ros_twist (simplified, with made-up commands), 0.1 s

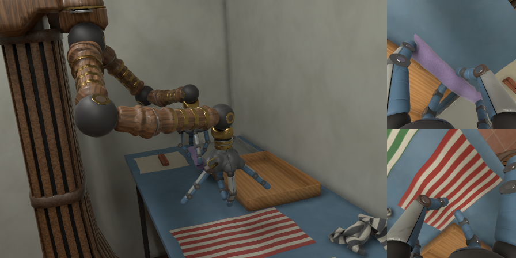R 462 -507 148, 0 0 -100, 0 100 0, 28, tips 0 -24 179, 146 0 158, 0 23 179, -146 0 157. L 494 39 135, 0 0 -100, -100 8 0, 34, tips 0 27 179, 116 0 177, 0 -26 179, -116 0 177. Base. Camera 98 -1669 725, 22 94 -26, 97 -25 -8

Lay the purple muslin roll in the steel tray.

right_twist: {linear: {x: 0.000, y: 0.000, z: 0.000}, angular: {x: 0.00, y: 0.00, z: 0.00}}
right_gripper: {position: 0.028}
right_thumb: {thumb_x: 0.000, thumb_y: 0.000, thumb_z: 0.000}
right_index: {index_x: 0.000, index_y: 0.000, index_z: 0.000}
right_middle: {middle_x: 0.000, middle_y: 0.000, middle_z: 0.000}
right_ring: {ring_x: 0.000, ring_y: 0.000, ring_z: 0.000}
left_twist: {linear: {x: 0.032, y: 0.160, z: 0.006}, angular: {x: 0.00, y: -0.06, z: 0.07}}
left_gripper: {position: 0.019}
left_thumb: {thumb_x: 0.000, thumb_y: 0.000, thumb_z: 0.000}
left_index: {index_x: 0.000, index_y: 0.000, index_z: 0.000}
left_middle: {middle_x: 0.000, middle_y: 0.000, middle_z: 0.000}
left_ring: {ring_x: 0.000, ring_y: 0.000, ring_z: 0.000}
cmd_vel: {linear: {x: 0.000, y: 0.000}, angular: {z: 0.00}}
